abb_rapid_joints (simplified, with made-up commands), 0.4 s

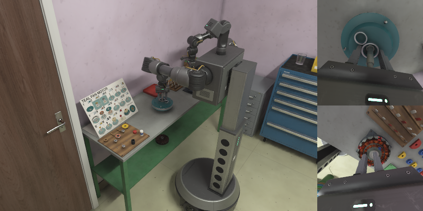R joints 108 53 -120 117 -71 2 -75, 449 -367 184, 0 1 -100, 73 -68 -1, 19. L joints 89 -3 -116 85 -64 1 130, 491 6 76, 0 -1 -100, 75 67 0, 49. Torso joints 806. Base. Camera -487 1381 1121, 50 -67 -55, -80 -59 0
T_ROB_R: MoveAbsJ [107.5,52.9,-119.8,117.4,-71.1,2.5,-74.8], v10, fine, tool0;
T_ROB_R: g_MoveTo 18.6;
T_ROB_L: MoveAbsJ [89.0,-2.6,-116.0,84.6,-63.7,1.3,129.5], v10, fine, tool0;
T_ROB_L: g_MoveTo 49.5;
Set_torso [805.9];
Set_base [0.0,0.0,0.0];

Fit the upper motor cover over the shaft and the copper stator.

T_ROB_R: MoveAbsJ [107.4,52.9,-119.9,117.2,-71.1,2.5,-74.9], v10, fine, tool0;
T_ROB_L: MoveAbsJ [88.5,-2.7,-116.2,83.9,-63.5,1.2,129.1], v10, fine, tool0;
T_ROB_L: g_MoveTo 39.6;
